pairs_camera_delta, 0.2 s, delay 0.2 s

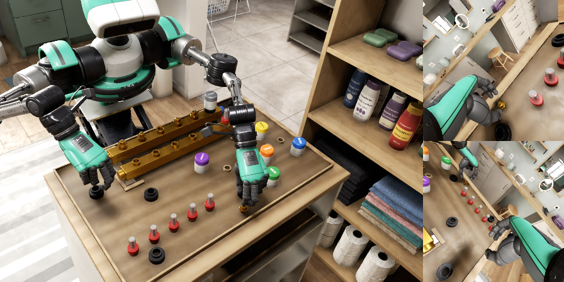R -275 93 907, -7 75 66, 84 40 -37, 28, tips 15 25 124, 24 68 125, 6 68 126, -10 40 66, -21 39 59. L 87 148 1015, -5 79 61, -30 -59 74, 34, tips 15 -22 124, 24 -71 125, 7 -71 125, -10 -40 66, -21 -40 59. Base. Camera 1707, 6 -75 -66

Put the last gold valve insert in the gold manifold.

R: position x=+0 y=+0 z=+0 grip=-1 thumb thumb_x=+0 thumb_y=+0 thumb_z=+0 index index_x=+0 index_y=+0 index_z=+0 middle middle_x=+0 middle_y=+0 middle_z=+0 ring ring_x=+0 ring_y=+0 ring_z=+0 little little_x=+0 little_y=+0 little_z=+0 | L: position x=+2 y=+6 z=+1 rotation rx=-0.4 ry=-0.2 rz=-0.5 grip=+1 thumb thumb_x=+0 thumb_y=+0 thumb_z=+0 little little_x=+0 little_y=+0 little_z=+0
